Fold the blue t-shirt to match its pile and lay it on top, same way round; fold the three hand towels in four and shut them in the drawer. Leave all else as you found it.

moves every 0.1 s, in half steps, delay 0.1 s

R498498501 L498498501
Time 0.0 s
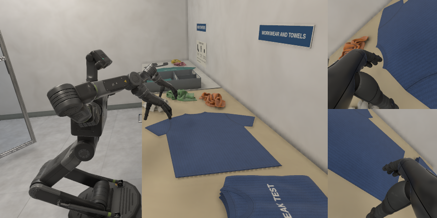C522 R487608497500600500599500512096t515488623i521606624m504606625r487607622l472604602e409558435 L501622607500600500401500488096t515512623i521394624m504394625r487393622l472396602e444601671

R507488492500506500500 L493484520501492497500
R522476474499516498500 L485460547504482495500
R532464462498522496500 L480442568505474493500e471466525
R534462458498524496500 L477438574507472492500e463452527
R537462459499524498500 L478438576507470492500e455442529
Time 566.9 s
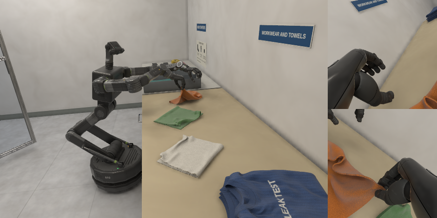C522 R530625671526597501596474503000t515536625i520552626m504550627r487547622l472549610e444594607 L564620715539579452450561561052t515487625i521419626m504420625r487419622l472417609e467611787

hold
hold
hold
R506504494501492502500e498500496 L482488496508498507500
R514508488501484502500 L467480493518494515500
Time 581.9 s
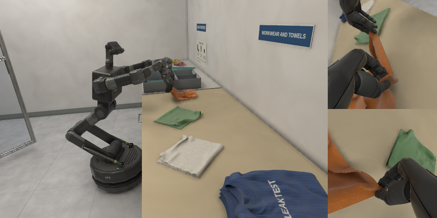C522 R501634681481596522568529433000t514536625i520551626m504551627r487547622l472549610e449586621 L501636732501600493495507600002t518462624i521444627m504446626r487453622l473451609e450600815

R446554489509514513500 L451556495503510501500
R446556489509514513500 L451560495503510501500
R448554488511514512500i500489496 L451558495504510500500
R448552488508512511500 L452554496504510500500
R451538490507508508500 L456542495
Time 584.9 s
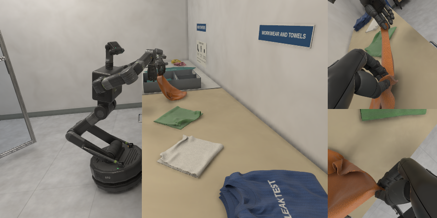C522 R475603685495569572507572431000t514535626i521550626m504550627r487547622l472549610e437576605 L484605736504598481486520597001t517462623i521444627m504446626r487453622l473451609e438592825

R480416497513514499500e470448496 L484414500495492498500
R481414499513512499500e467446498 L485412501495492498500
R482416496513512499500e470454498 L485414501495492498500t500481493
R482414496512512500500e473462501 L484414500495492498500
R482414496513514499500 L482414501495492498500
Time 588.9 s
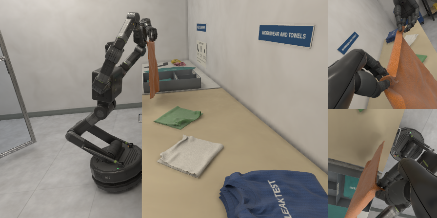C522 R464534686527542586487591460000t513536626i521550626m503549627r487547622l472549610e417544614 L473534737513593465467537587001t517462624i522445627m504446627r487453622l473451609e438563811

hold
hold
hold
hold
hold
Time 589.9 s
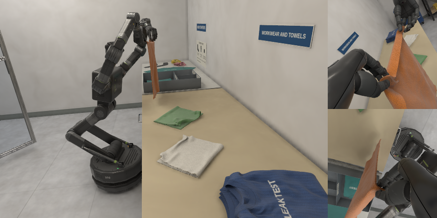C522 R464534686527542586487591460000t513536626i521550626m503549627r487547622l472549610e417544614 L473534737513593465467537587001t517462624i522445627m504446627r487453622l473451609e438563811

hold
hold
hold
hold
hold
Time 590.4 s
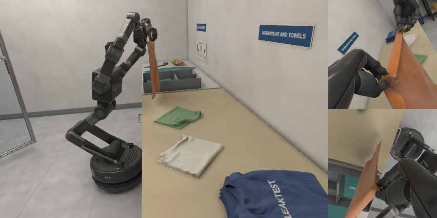C522 R464534686527542586487591460000t513536626i521550626m503549627r487547622l472549610e417544614 L473534737513593465467537587001t517462624i522445627m504446627r487453622l473451609e438563811

hold
hold
hold
hold
hold
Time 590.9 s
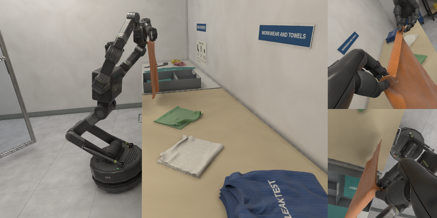C522 R464534686527542586487591460000t513536626i521550626m503549627r487547622l472549610e417544614 L473534737513593465467537587001t517462624i522445627m504446627r487453622l473451609e438563811

hold
hold
hold
hold
hold
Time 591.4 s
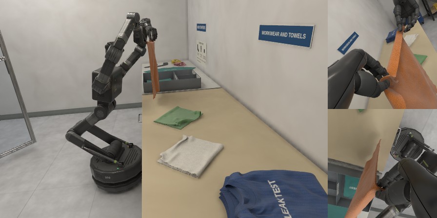C522 R464534686527542586487591460000t513536625i521550626m503549627r487547622l472549610e417544614 L473534737513593465467537587001t517462624i522445627m504446627r487453622l473451609e438563811

hold
hold
hold
L499498498504512500500
R498500496 L499500498509524500500
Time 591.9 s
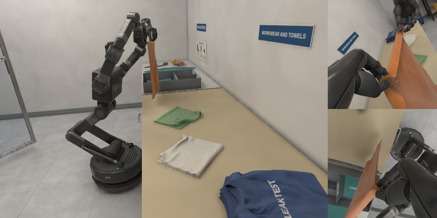C522 R463534686527543586487591460000t513536625i521550626m503549627r487547622l472549610e417544614 L473534737513593466469537588001t517462624i522445627m504446627r487453622l473451609e438563811

R498502496 L501502497513530499500
L499500498513530499500
R495502496 L498500496513530499500
L496500497513528499500
R495502496 L498500496513528499500
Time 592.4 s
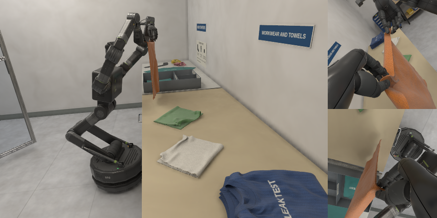C522 R464535686527543586487591460000t513536625i521550626m503549627r487547622l472549610e417544613 L473535737505596474493526596001t517462624i522445627m504446627r487453622l473451609e444560802

L498500496512530500500
R498502496 L498502496512530500500e515480460
L499502498513528499500
R496502497 L497500499513528499500
L496500497513528499500e499474462
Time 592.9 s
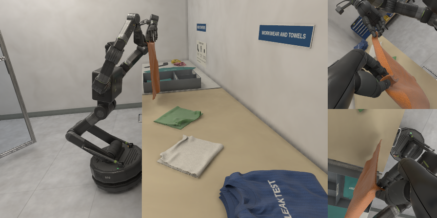C522 R464536686527543586487591460000t513536625i521550626m503549627r487547622l472549610e417545612 L473536737499599484518516597001t518462624i522445627m504447626r487453622l473451609e447556792

R496500497 L497502495512526500500e480460472
R498500496 L495500496511520499500e463450482
R496500497 L495502498509518500500e453446485
L496500502504512500500e459456488
hold
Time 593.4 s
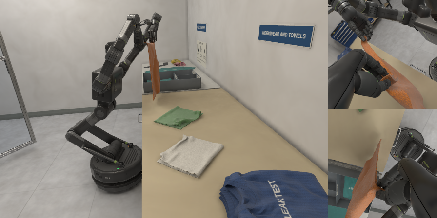C522 R463537686527542586487591460000t513536625i521550626m503549627r487547622l472549610e417545612 L473537736497600492535509593001t519462624i522445627m504447626r487453622l473451609e439545787

R499500498500502500500
hold
hold
hold
R495496496
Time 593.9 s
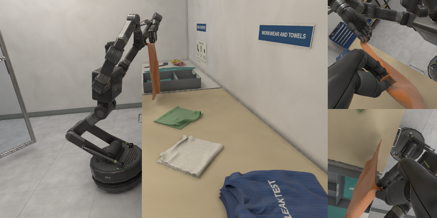C522 R464537686528542586487591460000t513536625i521550626m503549627r487547622l472549610e417545612 L473537737497600492536509593001t519462624i522445627m504447626r487453622l473451609e439544787

hold
hold
hold
hold
hold
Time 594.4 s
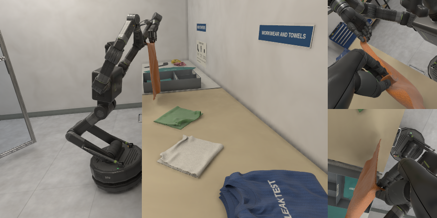C522 R464537686528542586487591460000t513536625i521550626m503549627r487547622l472549610e417545612 L473537737497600492536509593001t519462624i522445627m504447626r487453622l473451609e439544787

hold
hold
hold
hold
hold
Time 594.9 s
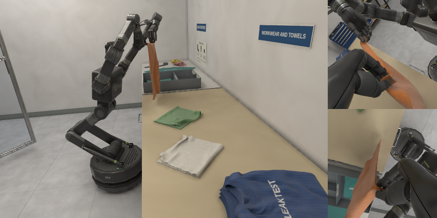C522 R464537686528542586487591460000t513536625i521550626m503549627r487547622l472549610e417545612 L473537737497600492536509593001t519462624i522445627m504447626r487453622l473451609e439544787

hold
R515514494500502500500 L515512499500496500500
R531530490500504500500 L534528495498494501500e523524505
R543540488500506500500 L546540493496492502500e533534510
R543538488502506499500 L546542493496490502500e532536512
R542538489500506500500 L543540495496490500500e529536511
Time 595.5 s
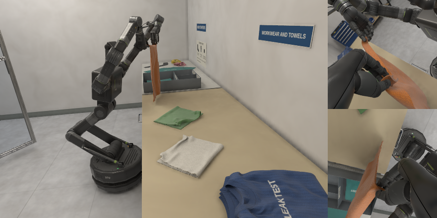C522 R469542685530542586486591460000t513536625i521550626m503549627r487547622l472549610e419547610 L479542736496599490533511594001t519462624i522445627m504447626r487453622l473451609e442548788

R539538488500506500500 L540538494494490501500e530538509
R542540489 L544540492494488501500e530542509
R548542487502504499500 L546542493491484500500e527542517
R548542487502504499500 L549542494491482500500e520538519
R548542487 L549542494489482501500e514532517
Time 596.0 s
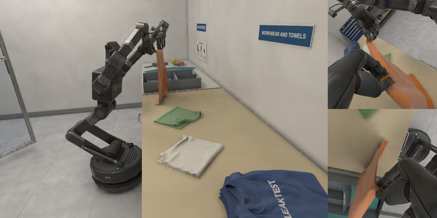C522 R482554682533542585484591461000t513536625i521550626m503549627r487547622l472549610e424554608 L492554733497599483522517596001t518462624i522445627m504447626r487453622l473451609e450559792

R545540487499504498500 L548542492489482501500
R547540486499506498500 L548542492490482499500
R548540487e516518500 L548542492490482499500
R550542486502504499500e517518502 L549542494491482500500e519540510
R548542487502504499500 L549542494489482501500
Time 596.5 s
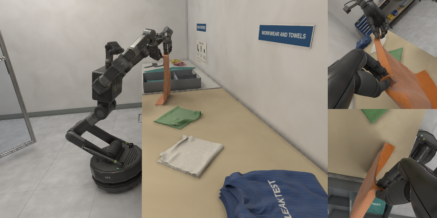C522 R493563680536542584484591462000t513536625i521550626m503549627r487547622l472549610e428558607 L503563731499597475509525596001t518462624i522445627m504447626r487453622l473451609e453565795

R548542487502504499500 L548544492489482501500
R550542486500504500500 L548542492491482500500
R548542487500504500500 L548542492491482500500
R548542487500506500500 L550542491492482498500
R550542486 L550542491495482498500
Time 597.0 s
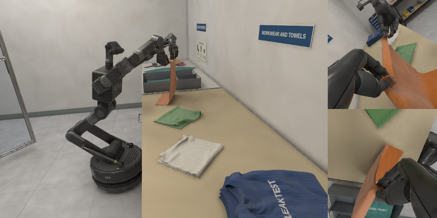C522 R507575677538541583483591463000t513536625i521550626m503549627r487547622l472549610e434565609 L517576729502594467494533594001t517462624i522445627m504446627r487453622l473451609e457575796

R550544486501504497500 L550542491495482498500e509516495
R550544486501504497500e524524514 L550544491495482498500e511516496
R550544486500506500500e525520521 L550544491496482497500
R551540488e522520524 L550542491496482497500
R551546488500504500500e526524527 L550544491496482497500
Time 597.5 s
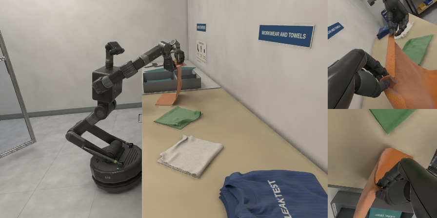C522 R521586675541541582481591464000t513536625i521550626m503549627r487547622l472549610e440570613 L530587726508593464481537591001t517461624i522445627m504446627r487453622l473451609e460580795

R551544486499504498500 L551544493496482497500
R550542486499504498500 L550544491496480497500
R550544486500504500500 L549544489495480498500
R550544486500506500500 L550544491496482497500
R546542488 L548540492496484497500
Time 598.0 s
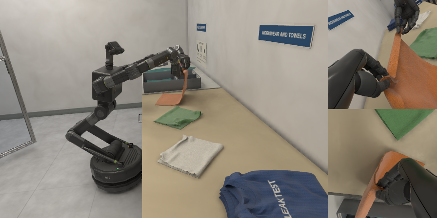C522 R534598672542541581480591464000t513536625i521550626m503549627r487547622l472549610e446577621 L543598723514591462468541586001t516461624i522445627m504446627r487453622l473451609e463586791

R529526491 L531526494497488499500
hold
hold
L496494502501498497500
hold
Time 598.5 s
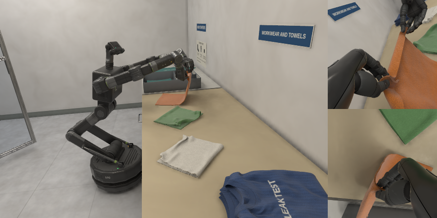C522 R540603671544541580480591464000t513536625i521550626m503549627r487547622l472549610e448579625 L549603722516591461463542583001t516461624i522445627m504446627r487453622l473451609e465588789

R498500496
hold
hold
hold
hold
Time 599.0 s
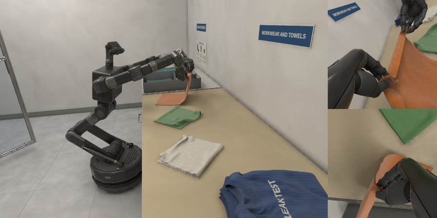C522 R540603671544541580480591464000t513536625i521550626m503549627r487547622l472549610e448579625 L549603722517591462464542583001t516461624i522445627m504446627r487453622l473451609e465588789

hold
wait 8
R479498503498498501500 L481498506505504502500
R461498508495494503500 L463498511509508504500
R450498509490490503500 L450498514511510503500e488486525
R448500510490490503500 L448500513511512503500
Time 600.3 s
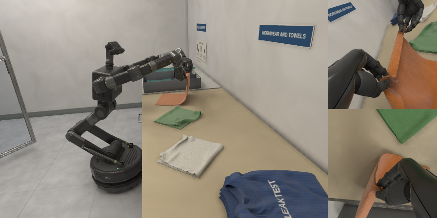C522 R534603673540544580480590460000t513536625i521550626m503549627r487547622l472549610e447578620 L543603724514593465467537587001t516461624i522445627m504446627r487453622l473451609e463587793

R448510510493490504500 L448512513514516504500
R446524509495490503500e485498465 L448524513515522503500
R446532509495488503500 L447532511515524503500
R443532508495488503500 L444532510515524503500
R443534508495488503500 L444532510515524503500
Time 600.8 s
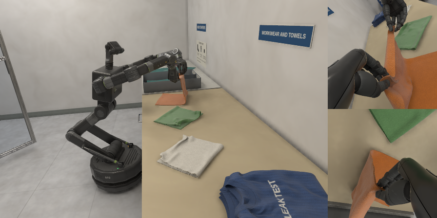C522 R521609676532549581482587454000t513536625i521550626m503549627r487547622l472549610e442578611 L530610727506597475483526595001t517462624i522445627m504446627r487453622l473451609e460587798

R443534508496488502500 L444534510515524503500
R446532509496490502500 L445534512515524503500e493502513
R448530508496490502500 L447532511515524503500
R464518506496492502500 L465518508510516501500
L484508504
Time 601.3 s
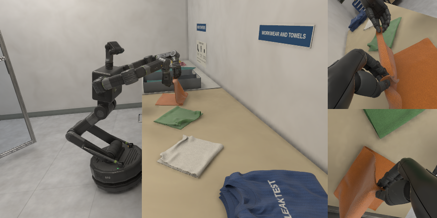C522 R508617679524552582485585450000t513536625i521550626m503549627r487547622l472549610e439580604 L518618729500599486502514599001t517462624i522445627m504447626r487453622l473451609e458588802

R496500497
hold
hold
hold
hold
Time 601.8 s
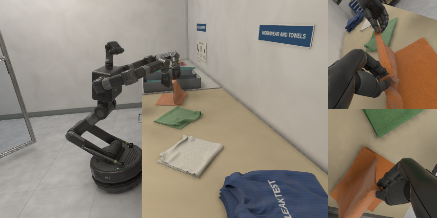C522 R508617679523553582485585449000t513536625i521550626m503549627r487547622l472549610e439580605 L518618730500599486502514599001t517462624i522445627m504447626r487453622l473451609e458588802

hold
hold
hold
hold
hold
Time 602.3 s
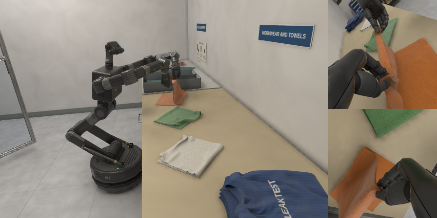C522 R508617679523553582485585449000t513536625i521550626m503549627r487547622l472549610e439580605 L518618730500599486502514599001t517462624i522445627m504447626r487453622l473451609e458588802

hold
hold
R482514501497500499500 L483516502502502499500
R468532504496498500500 L469534506504504500500
R458542507496496500500e491506484 L462544509506506499500
R458540507496494502500 L464542509506506499500
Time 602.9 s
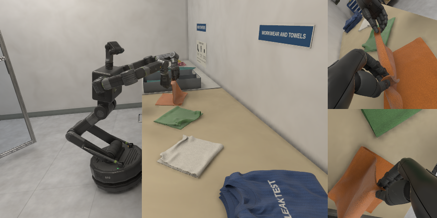C522 R504622680522554581486584448000t513536625i521550626m503549627r487547622l472549610e438581602 L514622730500599488504512599001t517462624i522445627m504447626r487453622l473451609e456590805

R457542505496494502500 L461542508506506499500e488508520
R460542506496494502500 L461542508504506500500
R458542507496496500500 L461542508504506500500
R458542507496496500500 L461546508504506500500
R458542507496496500500 L463544507506506499500
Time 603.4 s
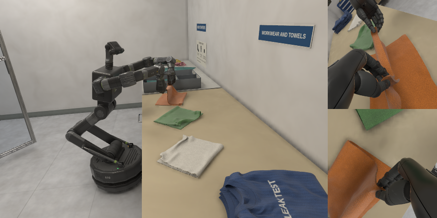C522 R494633682518557580488582444000t513536625i521550626m503549627r487547622l472549610e436584599 L505634732499600492510508599001t517462624i522445627m504447626r487453622l473451609e453594811

R460542506496496502500 L463542507506506499500
R462538505494496501500 L463536507504506500500
R462534505492498502500 L465534508502506499500
R463528507490500503500 L468530508500504500500
R463528507490500503500 L468530508500504500500e485510518
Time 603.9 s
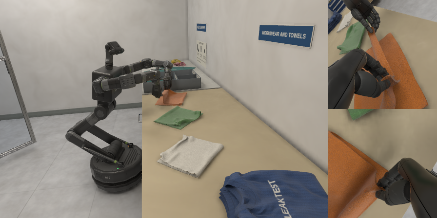C522 R485643684515561578488579440000t513536625i521550626m503549627r487547622l472549610e436586598 L496643734500600495516505599001t518462624i522445627m504447626r487453622l473451609e449597815

R464528506489500501500 L467528507500504500500e487506514
R466528505489500501500 L467528507500504500500e487506514
R477518504 L478518505
R488506500
hold
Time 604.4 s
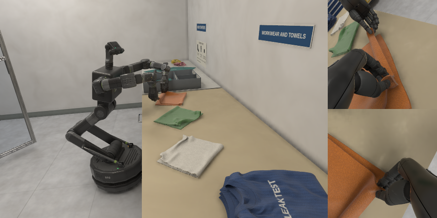C522 R478649686515567573487575435000t513536625i521550626m503549627r487547622l472549610e438586600 L490650736499600495519505598001t518462624i522445627m504447626r487453622l473451609e447599818

hold
hold
R492506498494500501500 L495508498
R487512498489500501500 L490516499
R485514497486500503500e510488518 L488520500
R485514497486500503500e510482522 L488520500
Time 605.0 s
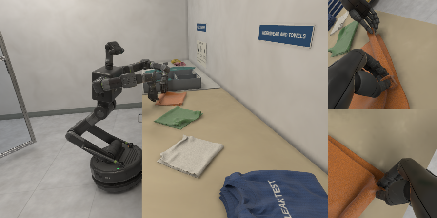C522 R477651685514570570487572431000t513536625i521550626m503549627r487547622l472549610e439584602 L489652735499600495519505598001t518462624i522445627m504447626r487453622l473451609e446600819

R483516498486500503500e509474525 L488520500
R484516495488500502500e505464527 L489520501
R488510495e501468518 L492514502
Re499486507
hold
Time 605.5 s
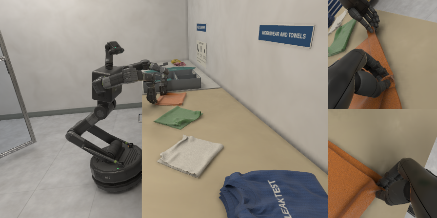C522 R474655685513576564486565425000t513536625i521550626m503549627r487547622l472549610e440578607 L487656735499600495519505598001t518462624i522445627m504447626r487453622l473451609e446601819

hold
hold
R496496497t504521493i499492497m501494497r500502500l500502500 L497500504t499483493i498513495m500505497r500497500l499498501
R498494496t503509496i499502499m501504498r500507500l499509501 L498500505t498498498i499499499m500493499r500489501l497488502
R498492496t502496499i500512500m501513499r499517500l499514500 L499500507t498516500i499482500m500483500r499476501l498475501
